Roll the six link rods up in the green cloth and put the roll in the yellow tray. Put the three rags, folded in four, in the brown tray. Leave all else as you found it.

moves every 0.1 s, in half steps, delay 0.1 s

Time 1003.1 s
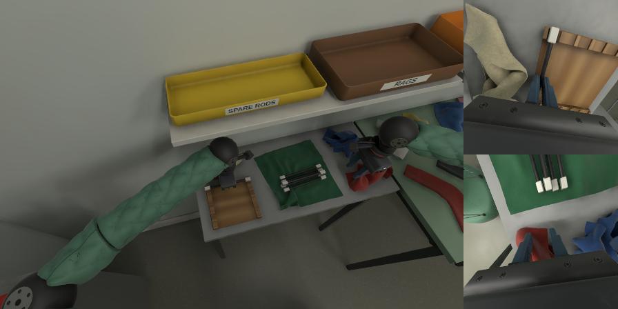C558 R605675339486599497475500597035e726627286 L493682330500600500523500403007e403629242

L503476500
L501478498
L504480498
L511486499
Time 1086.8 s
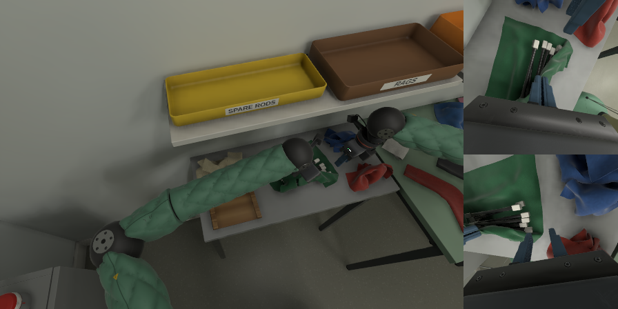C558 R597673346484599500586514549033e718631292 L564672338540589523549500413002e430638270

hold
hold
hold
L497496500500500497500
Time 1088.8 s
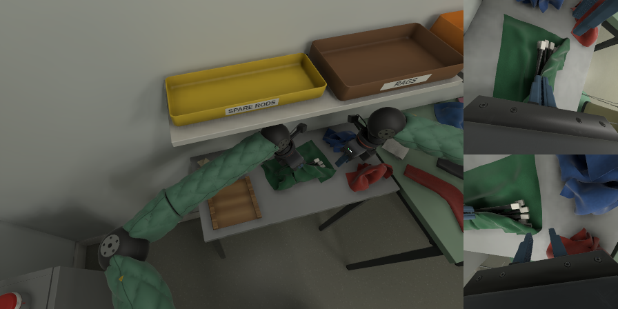C558 R597673346484599500586514549033e719631292 L560675345554584503538479410002e430647269

R495498496500486500500
R494498495503480500500
R494498492503478500500
R494498492503476500500
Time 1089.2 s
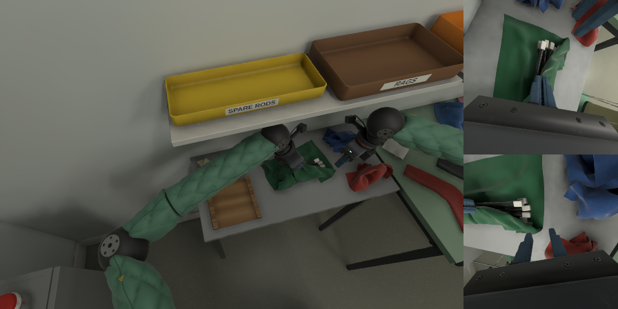C558 R596673346484599499579513560033e718632293 L560675345554584503538479410002e430647269

R494498492503474500500
R494500492503472500500
R494500492503470500500
R492498493503468500500
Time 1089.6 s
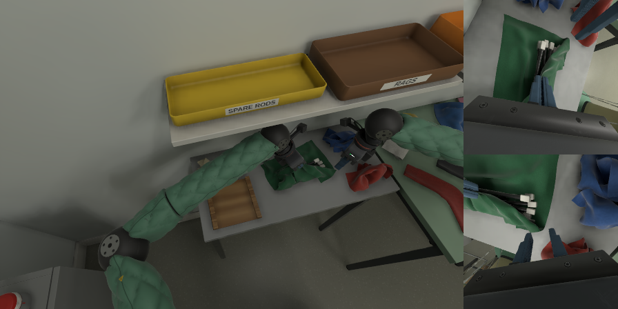C558 R595674344485599497566512574033e717632293 L560675345554584503538479410002e430647269

R491498492503466500500
R492498491504464501500
R492498491504464501500
R494498492504464501500
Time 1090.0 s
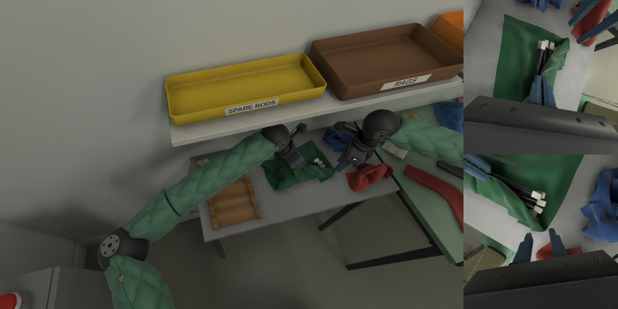C558 R594674343485599496548511587033e716633294 L560675345554584503538479410002e430647269

R492498491503464500500
R492498491503464500500
R491498492504462501497e485498511
R491498492506462500500e485502511
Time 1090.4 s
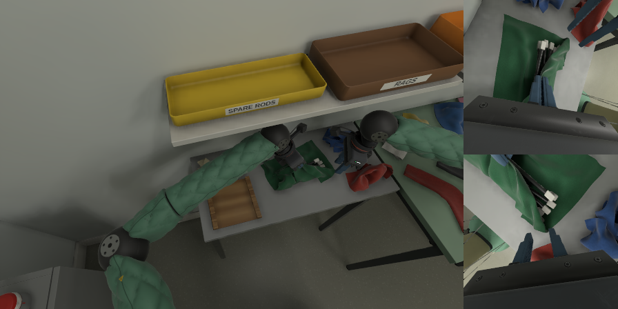C558 R592675342486599494520508598033e715633295 L560675345554584503538479410002e430647269

R492498491506464500500e487506509
R491500489503464500500e485506511
R492500491503466500500 L498498499
R491500492504466501500
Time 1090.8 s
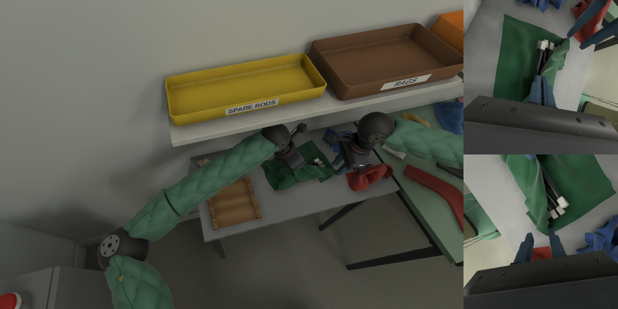C558 R591675340487599494494505600030e713633296 L560675345554584503538479410002e430647269

R494500492504468501500
R494500492503470500500
R492500491503472500500
R491500492503474500500
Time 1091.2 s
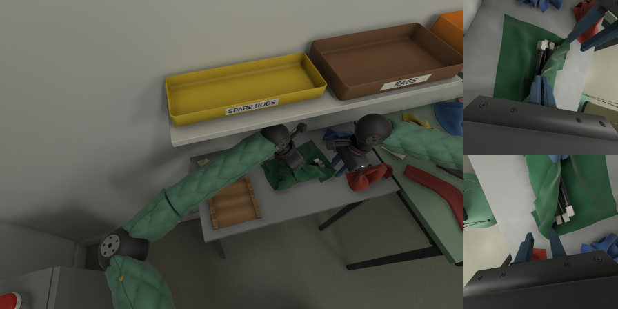C558 R589676339488599493472503596030e712634297 L560675345554584503538479410002e430647269

R491500492504476498500
R491500492504478498500
R491500492503480500500
R492502493503484500500
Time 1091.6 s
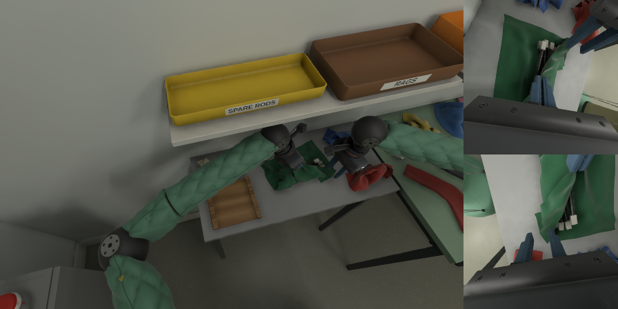C558 R588676338490599494457501590030e711635298 L560675345554584503538479410002e430647269

R492502493503488500497
R492502493503492500500
R494502495501494498500
R494508495
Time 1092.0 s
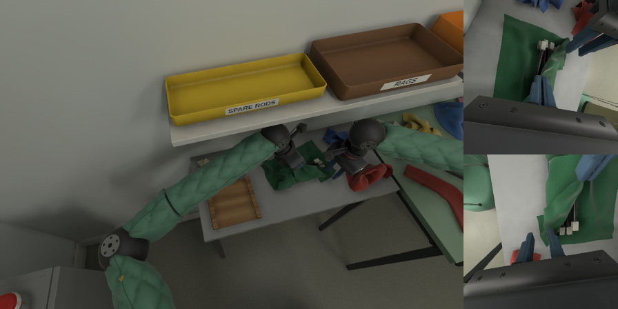C558 R587677337490599495451500587027e710635299 L560675345554584503538479410002e430647269

R494514495501500498500
R494520495503500497500
R494524495503500497500e488504508
R495522496503500497500e489508506
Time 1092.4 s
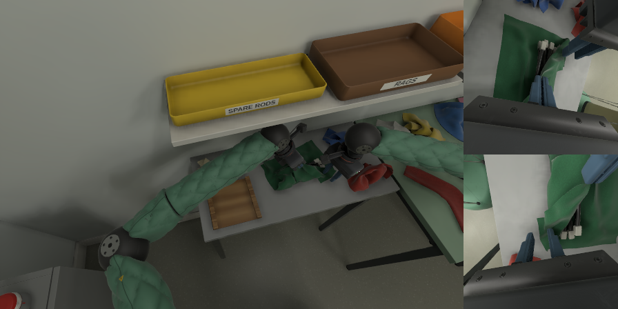C558 R585682336492600496450500587027e709636299 L560675345554584503538479410002e430647269

R497518497e490514505
R498516496500500497500e489510506
R500520497e489510506
R500520497e490514505
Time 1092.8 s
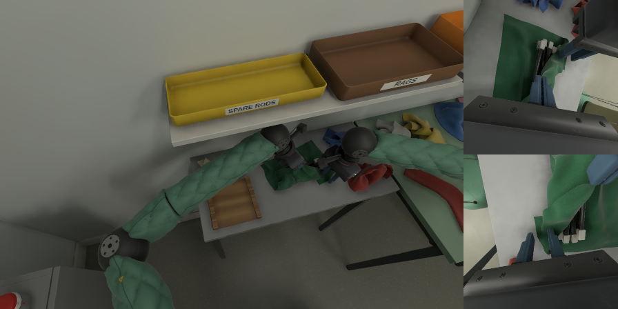C558 R585683336493600497450499587028e709637300 L560675345554584503538479410002e430647269

R500522497497500500495
hold
R500522497
hold
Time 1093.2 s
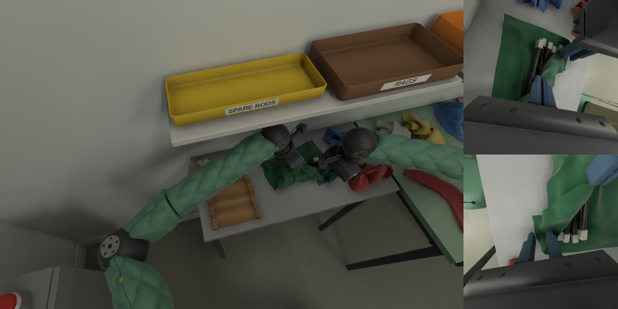C558 R585685336493600498450498587022e709637299 L560675345554584503538479410002e430647269

R498512499497500497494
hold
hold
hold
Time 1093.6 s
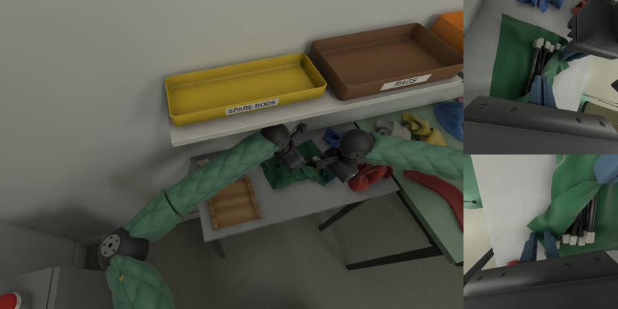C558 R585686337494600497450499587016e708638300 L560675345554584503538479410002e430647269

hold
hold
hold
hold
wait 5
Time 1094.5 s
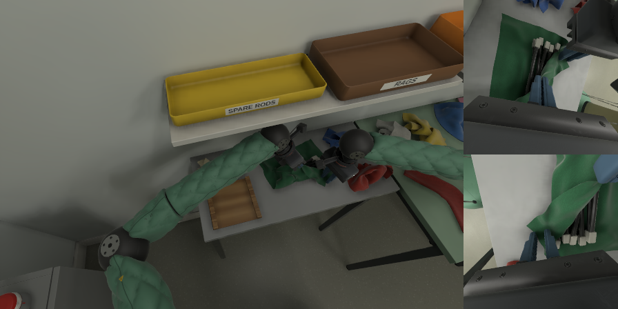C558 R585686337494600497450500587016e708638300 L560675345554584503538479410002e430647269

hold
hold
hold
hold
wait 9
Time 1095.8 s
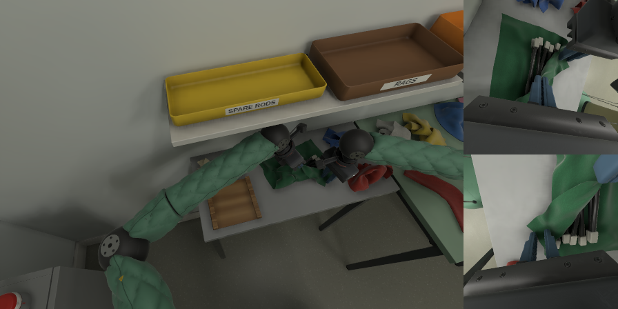C558 R585686337494600497450500587016e708638300 L560675345554584503538479410002e430647269

hold
hold
hold
hold
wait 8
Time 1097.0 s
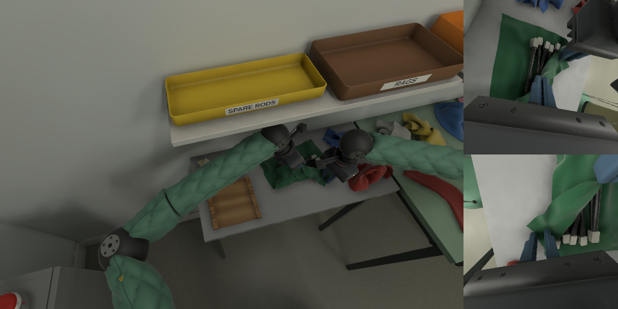C558 R585686337494600497450500587016e708638300 L560675345554584503538479410002e430647269

hold
hold
hold
hold
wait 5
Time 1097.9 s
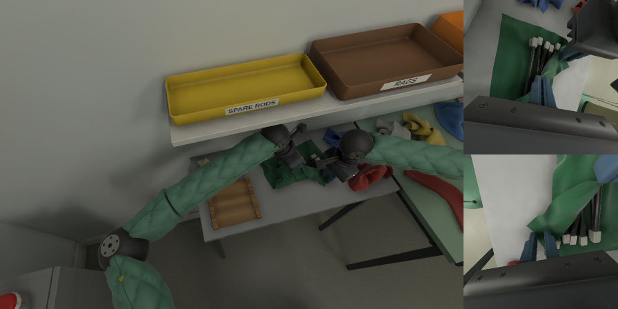C558 R585686337494600497450500587016e708638300 L560675345554584503538479410002e430647269

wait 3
R498498499500500500492
R498498499500500500492
R498498499499500502492
hold
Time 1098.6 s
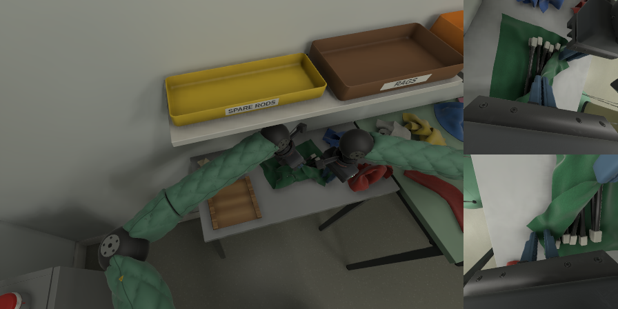C558 R585686337494600497450500587007e708638300 L560675345554584503538479410002e430647269

R498500499500500500503
hold
R498500499500500500497
R497498500
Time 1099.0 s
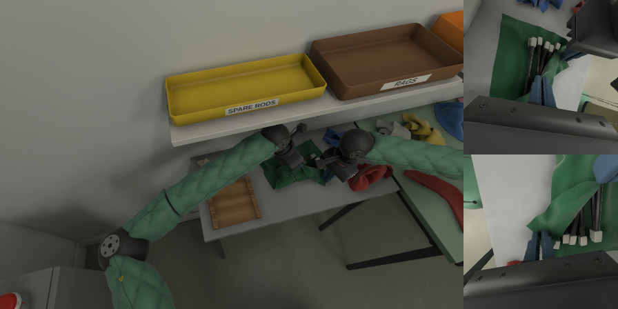C558 R585686337494600497450500587007e708638300 L560675345554584503538479410002e430647269

hold
hold
hold
R497500497500500500507
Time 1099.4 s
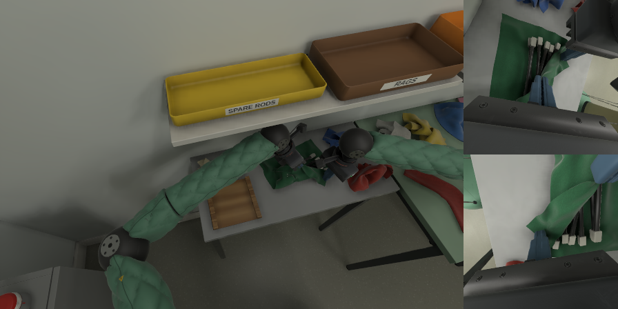C558 R585686337493600496450500587000e708638300 L560675345554584503538479410002e430647269

hold
hold
hold
hold
R500500497500500500495
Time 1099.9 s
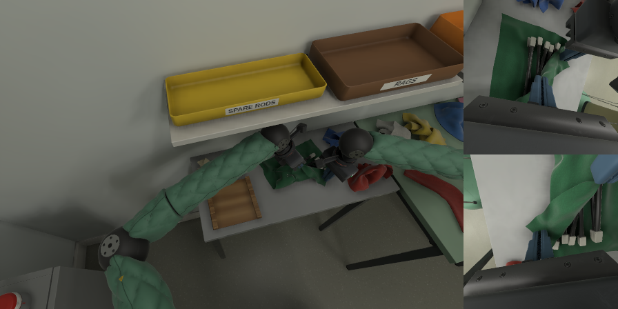C558 R585686337494600496450500587004e708638300 L560675345554584503538479410002e430647269

hold
R498500499
hold
hold
